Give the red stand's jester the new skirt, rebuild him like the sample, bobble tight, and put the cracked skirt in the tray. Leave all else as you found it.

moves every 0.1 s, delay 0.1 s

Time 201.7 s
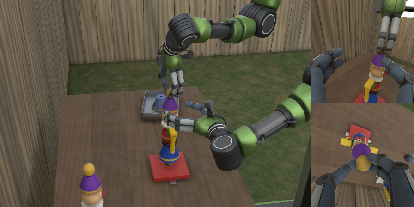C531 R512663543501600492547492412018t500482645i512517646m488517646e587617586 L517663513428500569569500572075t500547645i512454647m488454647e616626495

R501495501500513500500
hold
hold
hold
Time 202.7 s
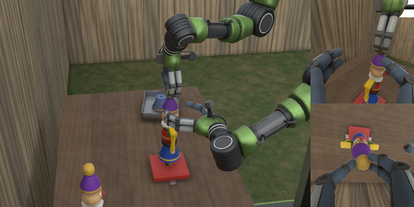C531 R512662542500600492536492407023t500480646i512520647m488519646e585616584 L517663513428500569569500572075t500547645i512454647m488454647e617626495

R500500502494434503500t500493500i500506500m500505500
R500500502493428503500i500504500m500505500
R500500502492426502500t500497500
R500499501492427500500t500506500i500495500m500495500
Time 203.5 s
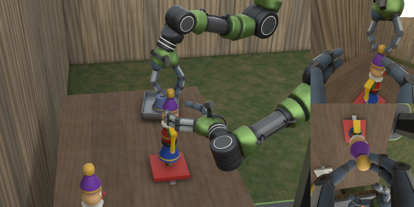C531 R511662542518598488595486529024t500479646i512520647m488521647e592622596 L517663513428500569569500572075t500547645i512454647m488454647e616626495

R502500503500522500500t500507497i500494498m500494498
R503500504500548500500t500515493i500488495m500487495
R503500503500566500500t500517492i500487495m500486495
R503499503500573500500t500514494i500491497m500489496
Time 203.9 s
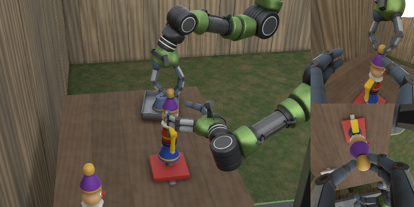C531 R511662542514598483599486502019t500482645i512518646m488518646e593623597 L517663513428500569569500572075t500547645i512454647m488454647e617626495

R504499502500575500500t500518492i500488496m500487495
R504499501501574501500t500520490i500485494m500484494
R504499501501571500500t500522489i500484493m500483493
R503499500501565500500t500517492i500488495m500487495
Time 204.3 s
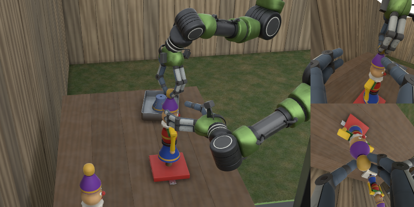C531 R512663543496597478566486426018t500483644i512518646m488518646e594622594 L517663514428500569569500572075t500547645i512454647m488454647e617626495

R502498500501544500500t500505499i500496499m500495499
R501498500501517500500t500499500i500501500m500501500
R500498500500480500500t500497500i500502500m500502500
R499499501500452499500t500497500i500503500m500504500
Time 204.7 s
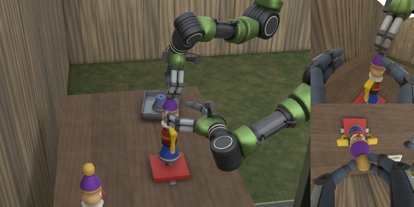C531 R512662543487598483526487404021t500481645i512519646m488519646e591620589 L517663513428500569569500572075t500547645i512454647m488454647e617626495

R498499501500434500500t500496500i500504500m500505500
R498499501500427500500t500494500i500505500
R498499501500426501500m500503500
R499500500500426501500t500503501i500496501m500496501 L501499501
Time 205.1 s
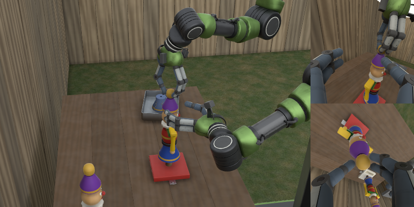C531 R512662542503598478584486448031t500476645i512523646m488524646e594622594 L517663513428500569569500572075t500547645i512454647m488454647e617626495

R499499500499429501500i500496501
R499499500499436501500t500509500m500495500
R499499500499458501500t500505500i500494500m500494500
R500499501499484501500t500503499i500497499m500496499
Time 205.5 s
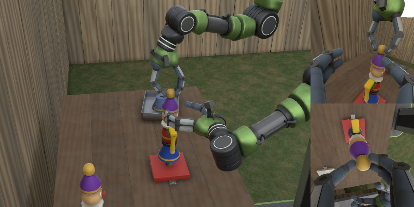C531 R511662542518598487596486526023t500480645i512520647m488520647e592622597 L517663513428500569569500572075t500547645i512454647m488454647e617626495

R502499502500520500500t500511495i500490496m500489496
R503500503500548500500t500519491i500483493m500482493
R503499503500566500500t500520490m500482492
R503499503500572501500t500518492i500486495m500484494
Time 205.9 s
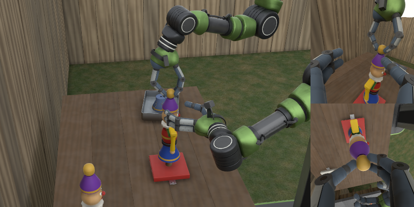C531 R511663542514598483599486502018t500482644i512517646m488518646e593623597 L517663513428500569569500572075t500547645i512454647m488454647e617626495

R503499502501574501500t500521490i500484493m500482492
R504499502501574500500t500522490i500483493m500481492
R503498501501572500500t500522489i500482493
R503498500501565500500t500517492i500487495m500485494
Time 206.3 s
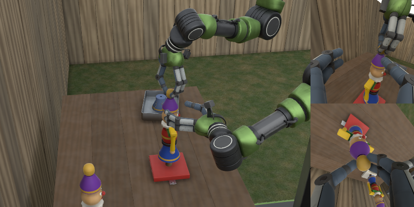C531 R512663543496598478566486426018t500483644i512517646m488518646e594622594 L517663514428500569569500572075t500547645i512454647m488454647e617626495

R502498500501544500500t500506498i500495499m500495499
R501498500500517500500t500499500i500501500m500501500
R499498501500480500500t500498500i500502500m500502500
R498499501500452500500t500497500i500503500m500503500
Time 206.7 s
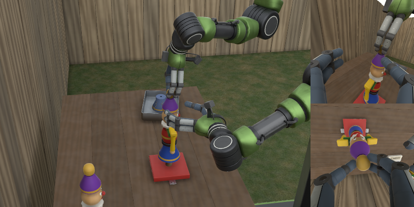C531 R512663543487598483526487404021t500481644i512518646m488519647e591620589 L517663513428500569569500572075t500547645i512454647m488454647e617626495

R498499501500433500500t500497500i500504500m500504500
R499499501500427500500t500494501i500505500m500506500
R499499501499426500500i500505500
R499500501499427501500t500502501i500496500m500495500
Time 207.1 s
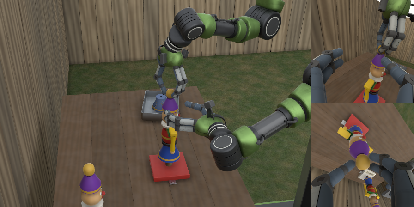C531 R512662542503598479585486448030t500476645i512523646m488523647e594622594 L517663513428500569569500572075t500547645i512454647m488454647e617626495

R498499500499429501500i500496500m500495500
R498499500499436502500
R498499500499457501500t500505500i500496500m500495500
R500499501500484501500t500505500i500496500m500499500
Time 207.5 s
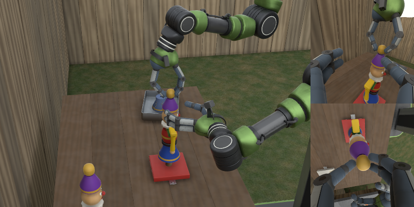C531 R511662542518598487596486526024t500479645i512520646m488520647e592622596 L517663513428500569569500572075t500547645i512454647m488454647e617626495

R502499502500520500500t500501500i500500501
R503500503500548500500t500506497i500494498m500493497
R503500504500566500500t500515493i500488495m500486494
R503500503500573501500t500521490i500484493m500482493
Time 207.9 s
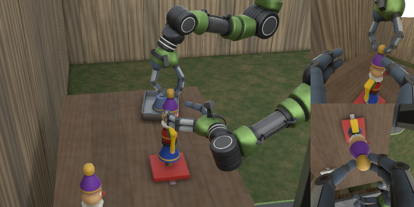C531 R511663542515597483599486502021t500481645i512519647m488519646e593623597 L517663513428500569569500572075t500547645i512454647m488454647e617626495

R503499503501574501500t500523489i500483493m500482493
R504499502501574500500t500525487i500482492m500480492
R503498501501571500500t500526487i500481492m500479492
R503498501500565500500t500520491i500485494m500484494
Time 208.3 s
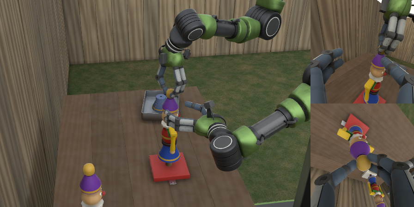C531 R512663543496598478566486426018t500483644i512518646m488517646e594622594 L517663513428500569569500572075t500547645i512454647m488454647e617626495

R502498500501543501500t500507498i500495499m500495499
R501498500500516500500t500499500i500501500m500501500
R500498501500480500500t500497500i500502500m500502500
R499499501499452499500t500497500i500503500m500503500
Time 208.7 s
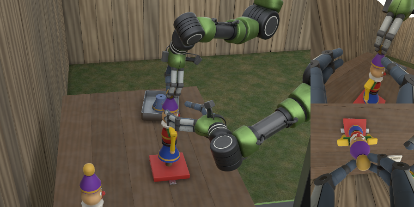C531 R512663543487598483527487405021t500481645i512519646m488519646e591620589 L517663513428500569569500572075t500547645i512454647m488454647e617626495

R498499501500434500500t500497500i500504500m500504500
R498499501500428500500t500495500i500505500m500505500
R498499501500426501500t500494501
R499500501499427501500t500498501i500501500m500500501
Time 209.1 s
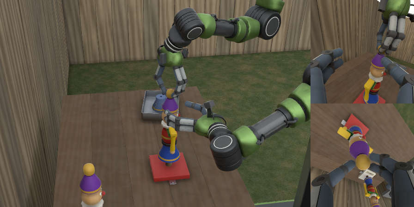C531 R512663542504598479584486448030t500477644i512523646m488523646e594622594 L517663514428500569569500572075t500547645i512454647m488454647e617626495

R499499500499429501500t500505499i500495499m500495499
R498499500499436501500t500502500i500498500m500498500
R498499500499455502500t500508498i500495499m500494498
Rt500515495i500489497m500488496
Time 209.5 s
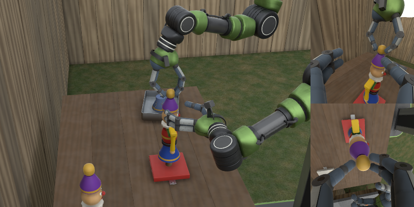C531 R511663542518598487596486526027t500478645i512522646m488521646e592622596 L517663513428500569569500572075t500547645i512454647m488454647e617626495

R501499501t500518493i500486496m500485495
R501499502500499500500t500495502i500502501m500501501
Rt500492503i500503502m500503501
Rt500499502i500500501m500498500
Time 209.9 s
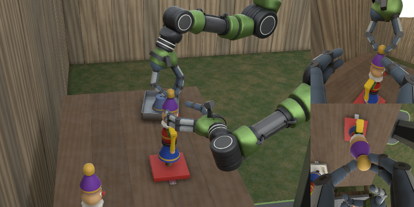C531 R511662542518598489592487537022t500482644i512520646m488520646e591622597 L517663513428500569569500572075t500547645i512454647m488454647e617626495

R501500501500502499500t500514495i500489497m500488496
R501500501500507499500t500526488i500480492m500479492
R502499502500527499500t500529483i500476489m500474488
R503499503500550499500t500522488i500482492m500478491
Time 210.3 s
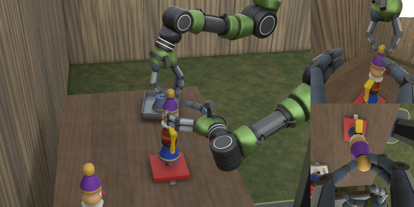C531 R511663542519597488593486533018t500484644i512518646m488520646e591622597 L517663513428500569569500572075t500547645i512454647m488454647e617626495

R504499503500566500500t500522489i500481492m500478491
R504498502501573500500t500525487i500478491m500475490
R504498502501574501500t500529484i500476489m500473488
R504498501501574500500
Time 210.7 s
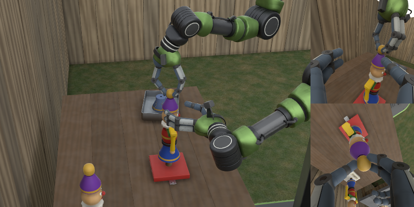C531 R511663543507597478591485461017t500484643i512517645m488519646e594623596 L517663514428500569569500572075t500547645i512454647m488454647e617626495

R503498500501572501500
R503498499501566500500t500522490i500482493m500479492
R502498499501544500500t500508497i500494498m500493498
R500498500500517500500t500499500i500501500m500501500
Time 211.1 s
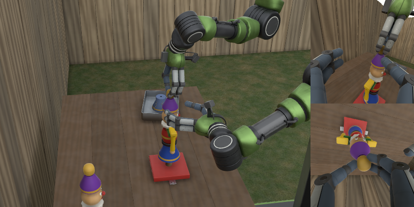C531 R512663543488597481533486407017t500484643i512517645m488519646e592621591 L517663514428500569569500572075t500547645i512454647m488454647e617626495

R499498500500480500500t500498500i500502500m500502500
R498499500499452500500t500497500i500503500m500503500
R498499501500434500500t500497500i500503500m500504500
R498499501500428500500
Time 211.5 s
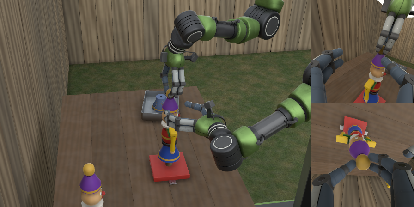C531 R512663542494597478555485418025t500479644i512520646m488521646e592621591 L517663513428500569569500572075t500547645i512454647m488454647e617626495

R498499501500426501500
R499499500500426501500t500500502i500498501m500496500
R499499500499429501500t500501502i500497501
R499499500499436501500
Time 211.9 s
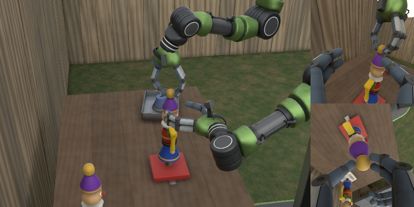C531 R511663542513597482598485489027t500478645i512521646m488522646e594623596 L517663513428500569569500572075t500547645i512454647m488454647e617626495

R499499500499457501500t500504500i500495500m500496500
R500499501499484501500t500501500i500499500m500499500
R501500502500520500500t500512495i500490496m500490497
R502500503500548500500t500523489i500480492m500481493
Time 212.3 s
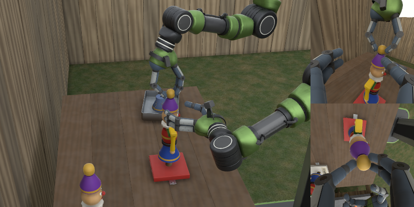C531 R511663542519597488594486532023t500481645i512520647m488520647e591622596 L517663513428500569569500572075t500547645i512454647m488454647e617626495

R503500503500566500500t500528485i500477490m500476490
R503499503500572500500t500525487i500479491m500478491
R504499502501574500500
R504499501501574500500t500524488
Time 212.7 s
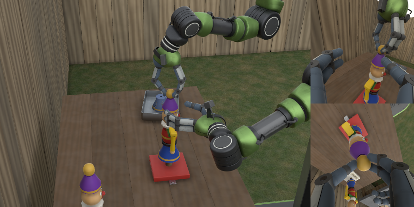C531 R511663543507597478591485461017t500483644i512517646m488518646e594623596 L517663514428500569569500572075t500547645i512454647m488454647e617626495

R504498501501572501500
R503498500501565501500t500519492i500484494m500484494
R502498500501544500500t500506497i500494498m500494498
R501498500501517499500t500499500i500501500m500501500
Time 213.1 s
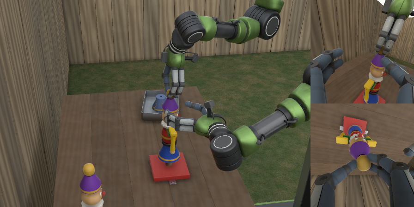C531 R512663543488597480534485407018t500483644i512518646m488518646e592621591 L517663514428500569569500572075t500547645i512454647m488454647e617626495

R499499500500481499500t500498500i500502500m500502500
R498499501500452499500t500498500i500503500m500503500
R498499501500434500500t500497500i500504500m500505500
R499499501500427500500t500495500i500505500m500505500
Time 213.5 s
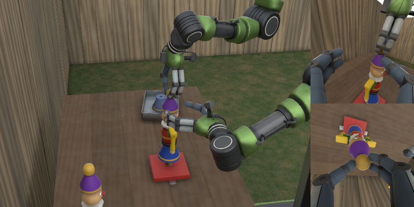C531 R511663542494597479554485417024t500479644i512521646m488520646e592621591 L517663513428500569569500572075t500547645i512454647m488454647e617626495

R499499501500426501500t500494501i500505500m500504500
R499499500499426501500t500501501i500496500m500496500
R498499500499429501500t500504501i500496500m500495500
R498499500499436501500t500506501
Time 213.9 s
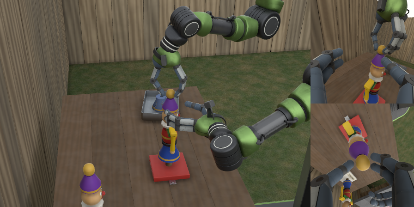C531 R512663542513597481598485489030t500476645i512523646m488522646e594623596 L517663513428500569569500572075t500547645i512454647m488454647e617626495

R499499500499457501500i500496500m500495500
R500499501499484501500t500504500i500496500m500499500
R502500503500520501500t500503499i500498499m500497499
R502500504500548500500t500511496i500491497m500491497
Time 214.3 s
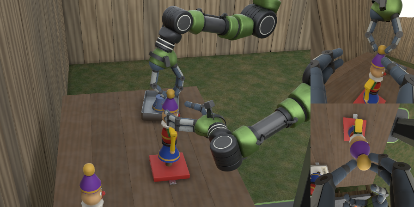C531 R511663542519597488593485532022t500481646i512520647m488520647e591622596 L517663513428500569569500572075t500547645i512454647m488454647e617626495

R503500504500566500500t500519491i500485494m500483493
R503499503500573500500t500522489i500483494m500481493
R504499502501574500500t500523489i500483494m500481493
R504499501501574500500i500482493m500480492
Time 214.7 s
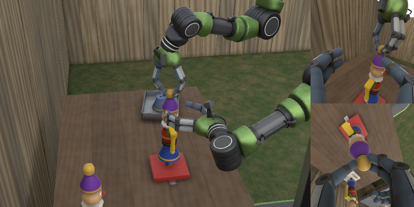C531 R511663543507597478591485461018t500483644i512518646m488518646e594623596 L517663513428500569569500572075t500547645i512454647m488454647e617626495

R504499500501572500500t500524488m500479492
R503499500501565501500t500518492i500486495m500484494
R502498500501543500500t500506498i500495499m500495499
R501499500501516500500t500499500i500501500m500501500
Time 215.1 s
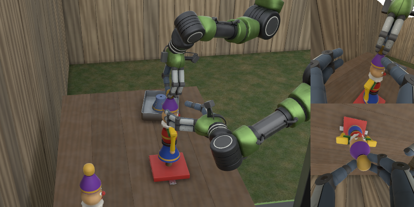C531 R512663543488597481533486407018t500483644i512518646m488518646e592621591 L517663514428500569569500572075t500547645i512454647m488454647e617626495

R499499500500481499500t500498500i500502500m500502500
R498499500500452499500t500497500i500503500m500504500
R498499501500434499500t500497500i500504500m500505500
R499499501500427500500t500494500i500506500m500505500
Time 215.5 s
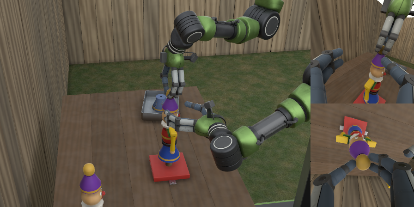C531 R511663542494598479554485417025t500479645i512521646m488521647e592621591 L517663513428500569569500572075t500547645i512454647m488454647e617626495

R499499501499426501500i500504500
R499499500499426501500t500503501i500496501m500495500
R498499500499429501500t500503501m500495500
R498499500499436501500i500496500
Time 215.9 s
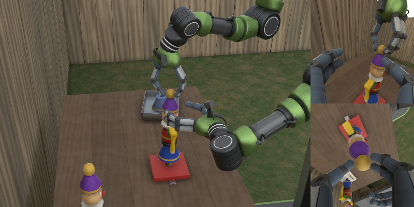C531 R512663542513597481598485489029t500477645i512523647m488523647e594623596 L517663513428500569569500572075t500547645i512454647m488454647e617626495

R498499500499457501500t500505500i500494500m500495500
R500499501499484501500t500504499i500496499m500497499
R502499503500520501500t500514494i500489496m500489496
R503500504500548500500t500522489i500481492m500481492
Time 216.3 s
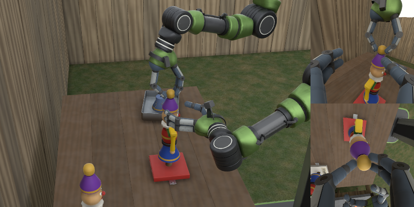C531 R511663542519597488593485533022t500481645i512520647m488520647e591622596 L517663513428500569569500572075t500547645i512454647m488454647e617626495

R503500503500566500500t500519491i500483493m500483493
R503499503500573500500t500521490i500482493m500482493
R504499502501575500500t500523488i500480492m500479492
R504499501501575500500t500524487i500479491m500479491
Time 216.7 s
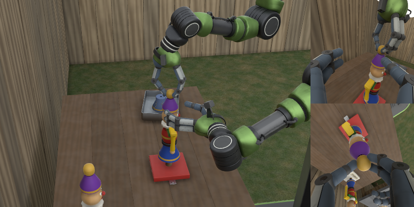C531 R511663543507597478591485461018t500483644i512518646m488518646e594623596 L517663514428500569569500572075t500547645i512454647m488454647e617626495

R503499501501572500500
R503498500501566501500t500519492i500484494m500484494
R502498500501544501500t500506498i500494498m500494498
R501498500501518500500t500499500i500501500m500501500
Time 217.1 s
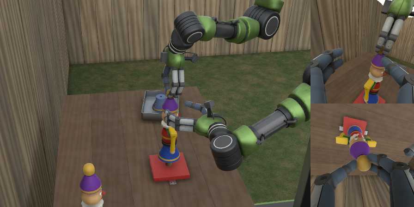C531 R512663543488597480534485407018t500483643i512518646m488518646e592621591 L517663514428500569569500572075t500547645i512454647m488454647e617626495

R499499500501481500500t500498500i500502500m500502500
R498499501500453500500t500497500i500503500m500503500
R498499501500434500500t500497500i500504500m500505500
R499499501500428500500t500495500i500505500m500505500
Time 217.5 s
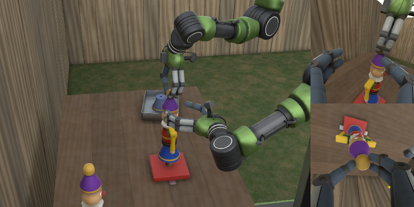C531 R511663542494597478555485418025t500479644i512521646m488520646e592621591 L517663513428500569569500572075t500547645i512454647m488454647e617626495

R499499501500426501500t500495501i500505500
R499499501500427501500t500497501i500501500m500501500
R498499500499429501500t500505499i500495499m500495499
R498499500499436501500t500501501i500497501m500498501
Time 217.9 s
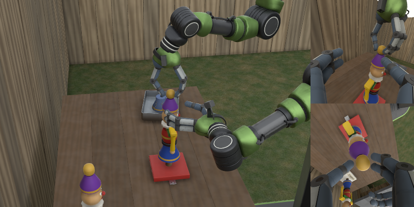C531 R511663542513597481598485489033t500475645i512525646m488524646e594623596 L517663513428500569569500572075t500547645i512454647m488454647e617626495

R498499500499455501500t500506499i500495499m500495499
Rt500516494i500488496m500487496
Rt500503499i500497499m500497499
Rt500496502i500502501m500501501
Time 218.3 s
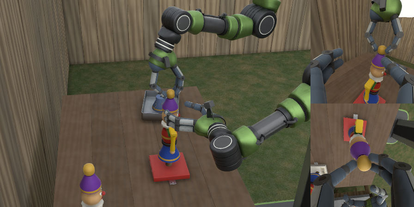C531 R511663542520597489592485537020t500483643i512519645m488520646e591622596 L517663513428500569569500572075t500547645i512454647m488454647e617626495

Rt500493503
Rt500500501i500498500m500497500
R501500501500502501500t500517493i500486495m500486495
R502499501500507501500t500530485i500476490m500476490
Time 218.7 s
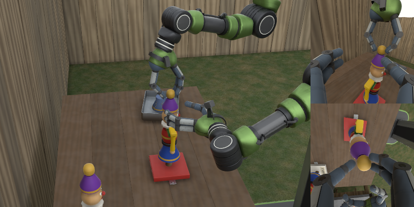C531 R511663542520597489592486537025t500479645i512521646m488522647e590622596 L517663513428500569569500572075t500547645i512454647m488454647e617626495

R502499502500527501500t500530483i500475489m500473488
R503499502500549500500t500526486i500477490m500474489
R503499503500566500500t500520491i500482493m500479492
R504498502500573500500t500522490i500481493m500478492
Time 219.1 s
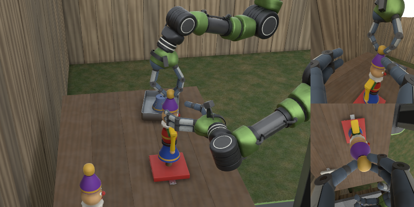C531 R511663543514597483599486502017t500484643i512517645m488519646e593623597 L517663514428500569569500572075t500547645i512454647m488454647e617626495

R504498501500575501500t500525487i500478491m500476490
R503499500501574501500t500528484i500476489m500473488
R503499500501569501500m500474488
R502498499501560500500t500521490i500482493m500480492
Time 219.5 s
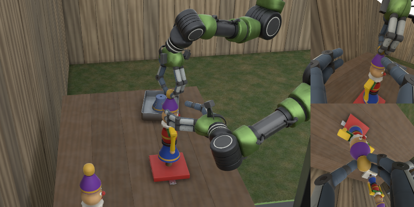C531 R512663543496597478566486426017t500484643i512517645m488519646e594622594 L517663514428500569569500572075t500547645i512454647m488454647e617626495

R501498499500539500500t500507497i500494498m500493498
R499498499500514500500t500499500i500501500m500501500
R498499500500480500500t500498500i500502500m500502500
R497499500500452500500t500498500i500503500m500504500
